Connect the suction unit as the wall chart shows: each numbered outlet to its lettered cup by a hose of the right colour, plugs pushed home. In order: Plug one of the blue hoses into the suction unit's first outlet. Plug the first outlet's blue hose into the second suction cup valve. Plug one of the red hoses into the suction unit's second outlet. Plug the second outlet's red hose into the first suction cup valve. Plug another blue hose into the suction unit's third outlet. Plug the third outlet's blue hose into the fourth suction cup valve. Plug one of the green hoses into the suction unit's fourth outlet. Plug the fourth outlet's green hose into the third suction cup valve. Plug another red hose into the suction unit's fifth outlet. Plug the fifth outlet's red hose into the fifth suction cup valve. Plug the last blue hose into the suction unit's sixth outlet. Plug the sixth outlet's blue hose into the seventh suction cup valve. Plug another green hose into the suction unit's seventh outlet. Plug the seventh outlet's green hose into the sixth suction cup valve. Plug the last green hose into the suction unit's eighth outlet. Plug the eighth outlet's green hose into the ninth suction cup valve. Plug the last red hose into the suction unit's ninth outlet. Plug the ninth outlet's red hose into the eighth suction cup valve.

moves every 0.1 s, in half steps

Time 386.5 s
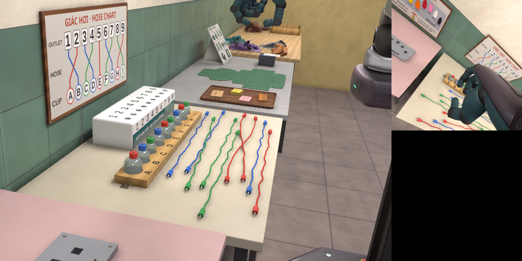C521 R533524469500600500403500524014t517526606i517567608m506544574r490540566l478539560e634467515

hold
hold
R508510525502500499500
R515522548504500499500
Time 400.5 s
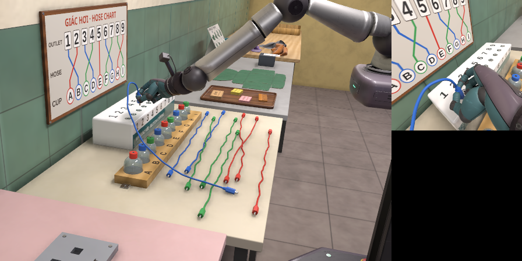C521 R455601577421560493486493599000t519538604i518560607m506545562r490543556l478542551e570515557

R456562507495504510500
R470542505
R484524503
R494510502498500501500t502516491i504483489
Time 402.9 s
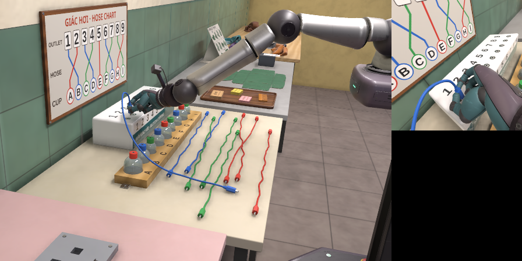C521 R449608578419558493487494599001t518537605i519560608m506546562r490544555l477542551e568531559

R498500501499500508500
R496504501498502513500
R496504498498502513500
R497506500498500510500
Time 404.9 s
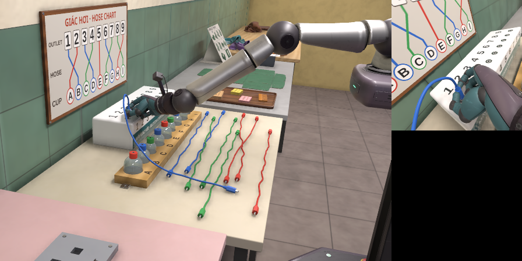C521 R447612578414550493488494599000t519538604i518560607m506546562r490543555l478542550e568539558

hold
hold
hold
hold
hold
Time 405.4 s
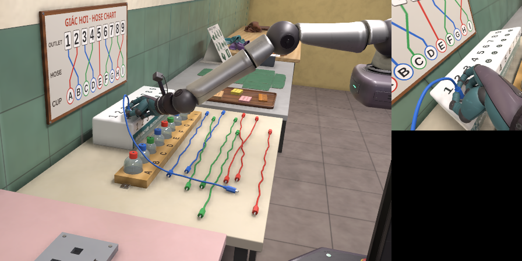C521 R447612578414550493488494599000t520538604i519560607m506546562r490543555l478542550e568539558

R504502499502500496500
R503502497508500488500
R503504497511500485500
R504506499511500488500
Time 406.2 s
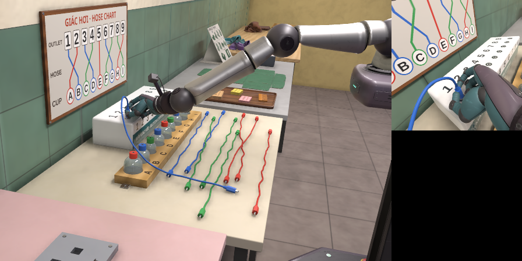C521 R447613578419558498487486598000t520538604i519560607m506546562r490543555l478542550e568541558

R510520499503500492500
R510522499
R508524501
R508526501
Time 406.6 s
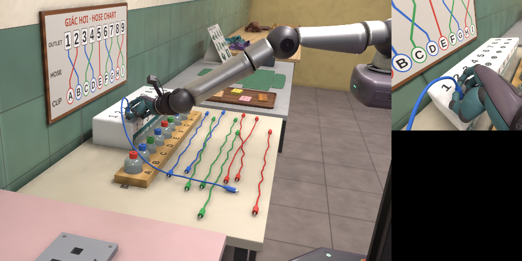C521 R447614578420560499487485598000t521538604i520560607m506546562r490543555l478542550e568542559

R508524501
R510524499
hold
R501498502500500500500
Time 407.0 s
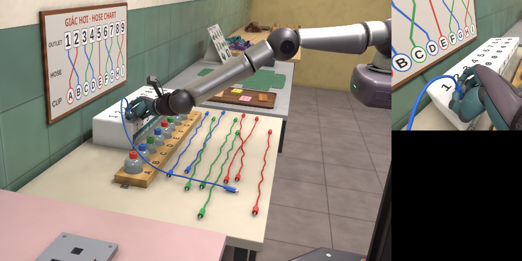C521 R447615578420560499487485598000t521539604i520560607m506546562r490543555l478542550e568544559

hold
hold
hold
hold
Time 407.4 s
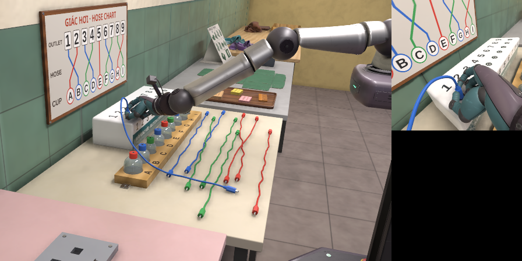C521 R447614578420560499487485598000t520538604i519560607m506546562r490543555l478542550e568543559

hold
Rt500513493i502485492
Rt500505498i501494498
Rt500499500i500501500
Rt501497501i501503500
R503500500t500495501i500504500
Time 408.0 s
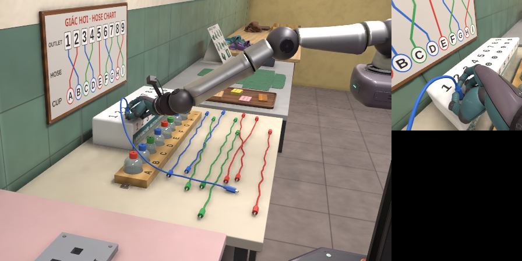C521 R447614578420560499487485598003t521536604i519563608m506546562r490543555l478542550e568543559

Rt498490501i499507500m500499505r500498504l500499503
Rt497490501i498506500m500499506r500499504
Rt497494501i498503500m500500506r500498508l501498506
Ri499500500m500500506r500499506l501499504
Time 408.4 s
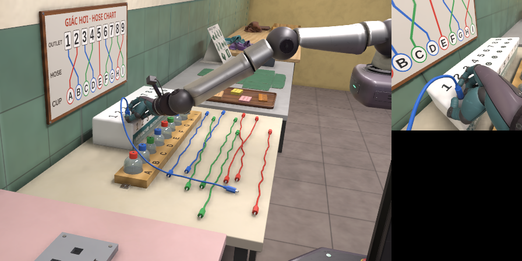C521 R447614578420560499487485598015t518526606i517568608m506545569r490541561l478540555e568543559

Rm500499505r500499504
R507496502m500499504r500500503l501500504
R527490503500496500500l501500504
R548478507503490500500m500500501r500500502l501500505
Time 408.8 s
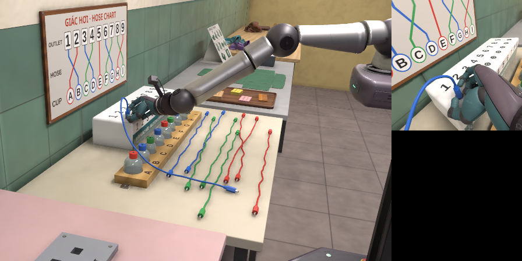C521 R449614578420560498486485598014t517527606i517568608m506544573r490540566l479539559e568541558

R561452516507478502500m500500501l500500502
R562428526513466502500l500499500
R552410537517456501500l500500499
R544408539518452500500l500500499
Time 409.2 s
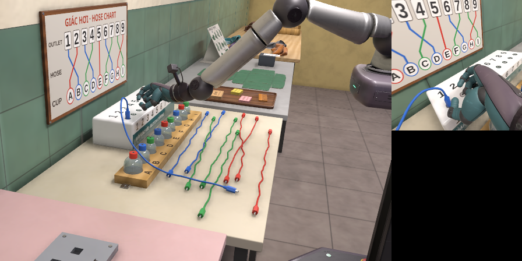C521 R458601581421559486467476591014t517527606i517568608m506544574r490540566l479539560e570519554

R544414533520450499500
R549424521520448499500
R562440505520444499500
R574454492519444497500
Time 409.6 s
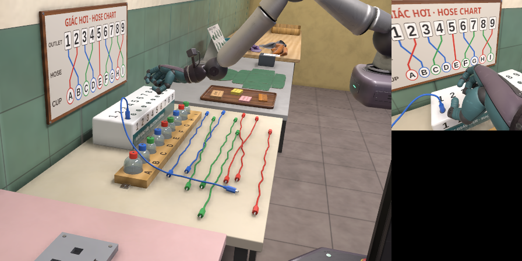C521 R468589584428563470441466573014t517527606i517568608m506544574r490540566l479539560e574501565

R587472478519444494500
R596484470519444494500
R605496463518442493500
R611504460516442494500
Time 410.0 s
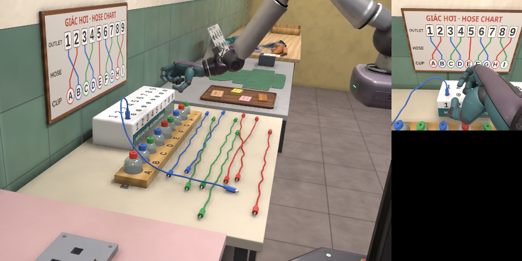C521 R485587579443570457420463546014t517527606i517568608m506544574r490540566l479539560e580490576

R610514453515442493500
R607522450516444491500e517480520
R598530442515444490500e508490509
R590534439515444490500e501498502
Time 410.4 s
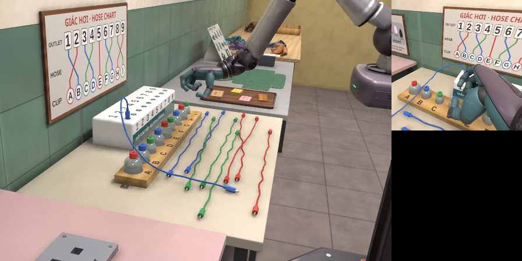C521 R504591569463577448408464514014t517527606i517568608m506544574r490540566l479539560e584485580

R577540434515442490500
R569544430515442490500
R557548425514442488500
R547550423512444490500
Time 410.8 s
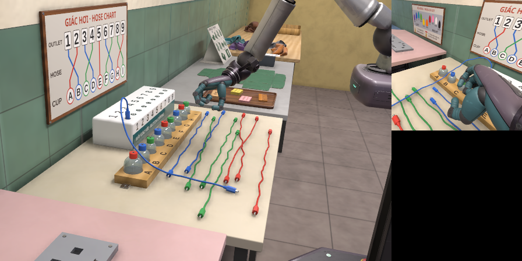C521 R516599557486583447407471479014t517527606i517568608m506544574r490540566l479539560e583486579

R536554422512444490500
R526554420512444490500
R520552419514444488500
R516550418514446488500
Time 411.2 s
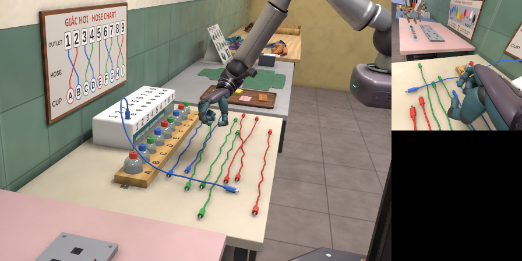C521 R521609543509588453418480447014t517527606i517568608m506544574r490540566l479539560e578493573

R512548419512446490500
R510548420512446490500
R509546418512444490500
R509544418512446490500
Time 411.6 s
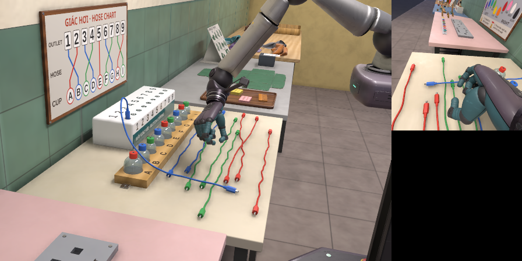C521 R524618529529589466439490422014t517527606i517568608m506544574r490540566l479539560e573503562

R509542421511448491500
R508540427509452492500
R510536438508458493500
R511530448507466496500
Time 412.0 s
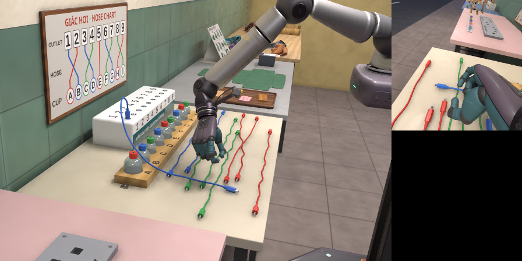C521 R525625517541589481463497407014t517527606i517568608m506544574r490540566l479539560e571515551

R511524461506474498500
R509516471504482499500
R507508484502490499500
hold
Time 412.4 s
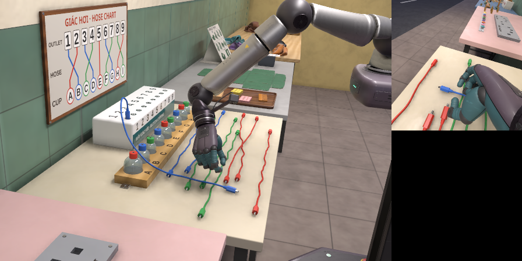C521 R527628512544589488473500404014t517527606i517568608m506544574r490540566l479539560e571522546

R503500500500498500500
hold
hold
R509510489
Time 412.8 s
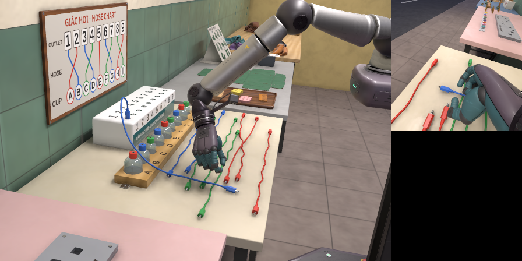C521 R527628512544589488474500404014t517527606i517568608m506544574r490540566l479539560e571522546

R520524477500498500500
R531544463498496501500
R534554457498494501500
R528554468
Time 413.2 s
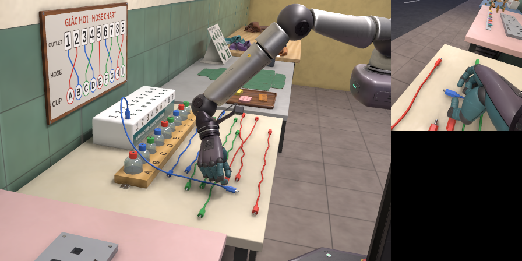C521 R531636506544589489476500403014t517527606i517568608m506544574r490540566l479539560e571526543

R518546482
R508536493
R504530499
R501522502
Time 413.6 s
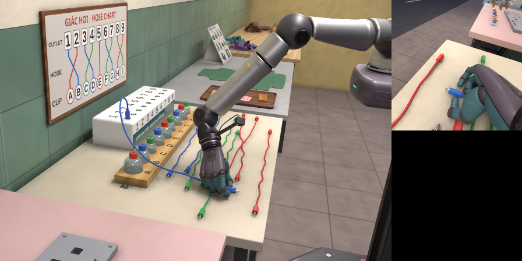C521 R533642504544589489477500403014t518527606i517568607m506544574r490540566l479539560e571532541

R501512502
Rt499504501i500496501
R504510502t499504501
Ri500496501
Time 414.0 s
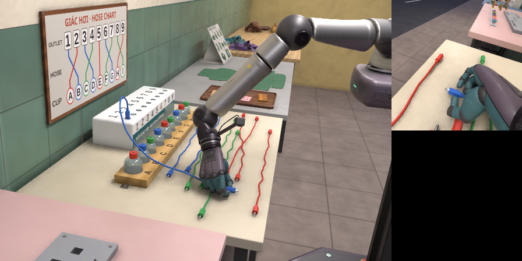C521 R532642504544589489477499403011t519528606i518565607m506544574r490540566l479539560e571533541

Rt499503501i500496501
Ri500496500
Ri500496501
Rt498497500i500496500
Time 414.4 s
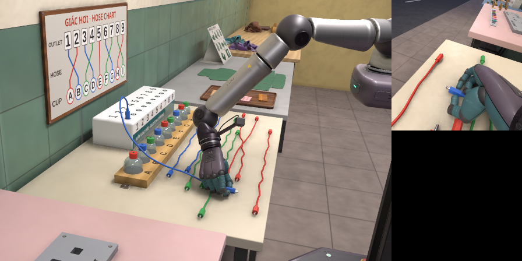C521 R532642504544589489476499403007t519531606i518561607m506544574r490540566l479539560e571533542

Ri500496501
Ri500496501
R505510506502498499500i500496501
Ri500496501
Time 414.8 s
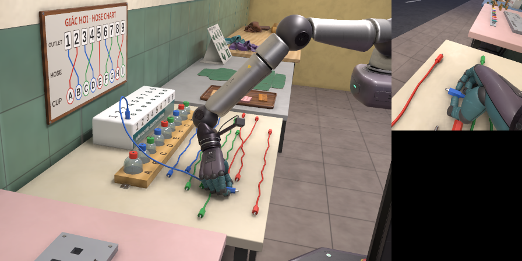C521 R532643504544589489477499403007t519528605i519557607m506544574r490540566l479539560e571533541

Rt499503500i500498499l500500499
R507510508t500511497i502492496m500500497r500500497l500500498
Rt500518493i503486491l501500497
Rt500518492i503484491m500500497r500500497
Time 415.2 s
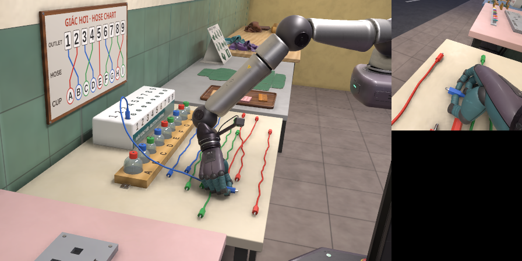C521 R532643504544589489477500403003t520532605i519556606m506544571r490540564l479539558e571533541

Rt500517492i503483491m500500497r500500497l501501497
Rt500517491m500500497r500500497
Rt500517491m500500497r500500497l500500498
R505508503i504482490m500500497r500500497l500500498
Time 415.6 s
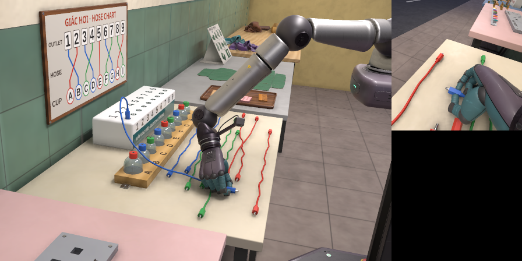C521 R532643504544589489477500403002t520533606i519556606m506544568r490540560l479540555e571533541

R505498503
R505484503t501518490m500500497r500501497l500501498
R507464502
R504448502t501516490i504483490m500500497l500501498
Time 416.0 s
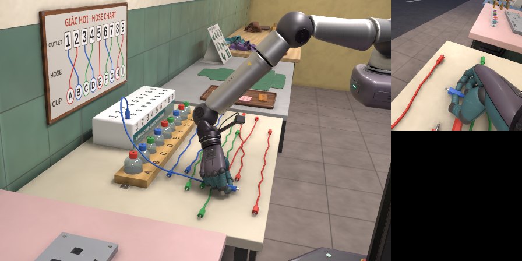C521 R533639504544589490477500403002t519533607i519556608m506544565r490541557l479541553e571531541

R503456500t500512493i503487493r499501498l500501498
R501476502t500508495i502491495m500501498
Rr500501499l500501499
Ri502490495r500502499
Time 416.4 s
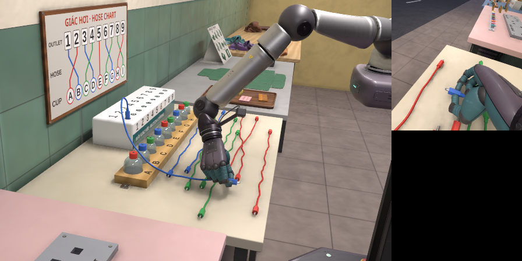C521 R533635504544589490477500403003t519533607i519557608m506545563r490542556l478542551e572526540

hold
R503494500
R502474499500500503500t500509495i502489494
R500448497501500507500
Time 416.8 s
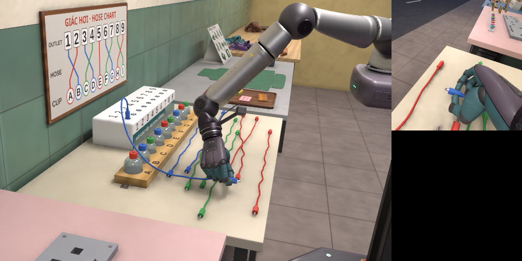C521 R532633504544589490477500403003t519533607i520557609m506545563r490543555l478542551e572525540

R500430497502500509500e511432498
R498422491502500511500e516426497
R485414470501498523500t501510494i501487492e526418488
R470402444500496537500e539410472
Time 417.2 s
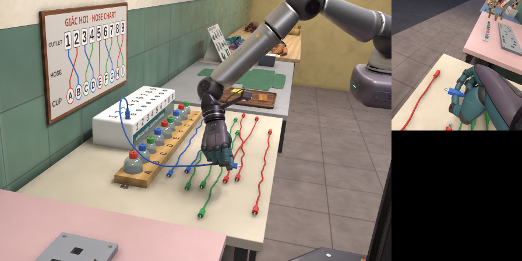C521 R530620501535593490478498403003t518533607i519557608m506545563r490543555l478542551e575512539

R455396417500496550500t502512493i502486491e547412462
R447398401500496555500t501511493i503487492
R441398398500496555500t500509495i502489494
R437398402500496555500
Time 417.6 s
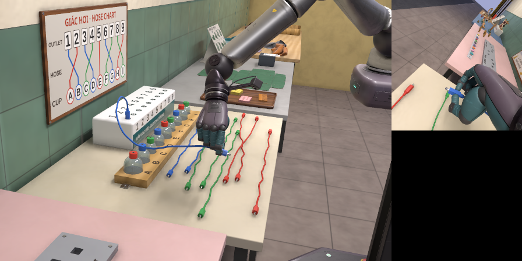C521 R519603484504600491482492402003t519533607i518556608m506545563r490543555l478542551e583497533

R432402427500498555500
R428410459500500558500t501510495i503488493
R425424514501502557500t501512493i503486491
R426440561501504557500t501514492i503484490
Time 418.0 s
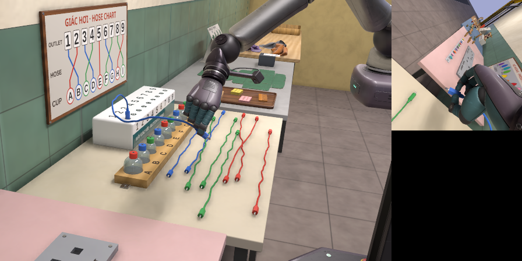C521 R505588479470595492485487402003t519533607i518556608m506545563r490543555l478542551e589490531

R430460605503506553500t501512493i503486491
R437478633505508549500t500509495i502489493
R443494646509510548500
R446506649512510548500
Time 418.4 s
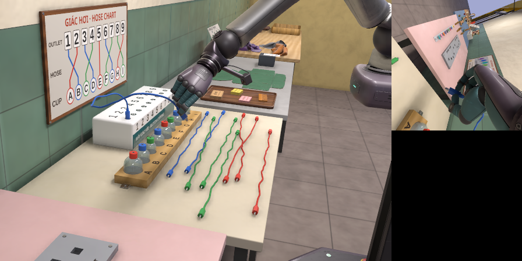C521 R492583501443582497484485402003t519533607i518556609m506545563r490543555l478542551e587484545

R449522644515512548500
R449536634519514550500
R447558614523516549500i503488492e469556479
R447576595525516550500t501512493i503486490
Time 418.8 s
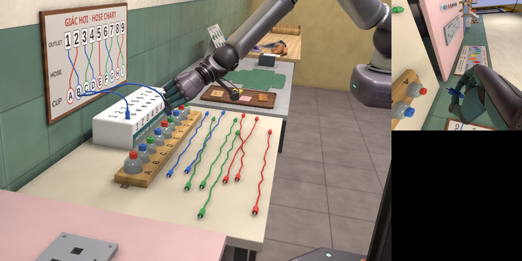C521 R482590524423563510479491403003t519533607i518556609m506545563r490543555l478542551e582488551

R449596570525514547500t501514492i504484489
R451606553523512546500t501516491i504483488
R449598536517508538500t502518489i505481485
R448580529512504529500t502520488i505479484
